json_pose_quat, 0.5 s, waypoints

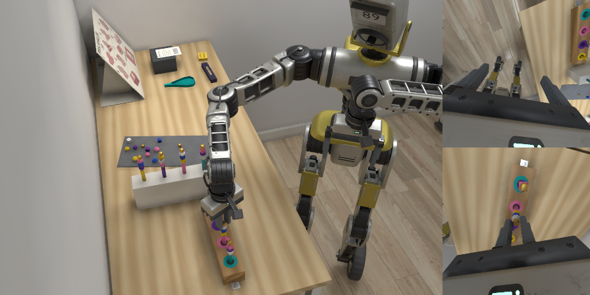R 558 -333 155, 0 1 -100, 83 -56 -1, 19. L 402 -33 340, 0 0 -100, 0 -100 0, 110. Base. Camera 1224 -125 1113, -69 -21 -69, -28 96 -2
{"right": {"position": [0.558, -0.333, 0.155], "rotation": [0.003, -0.883, -0.468, 0.000], "gripper": 0.019}, "left": {"position": [0.402, -0.033, 0.340], "rotation": [0.000, -1.000, 0.000, 0.000], "gripper": 0.110}, "base": [0.000, 0.000, 0.000]}

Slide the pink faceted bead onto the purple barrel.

{"right": {"position": [0.547, -0.344, 0.213], "rotation": [0.003, -0.859, -0.513, 0.000], "gripper": 0.025}}
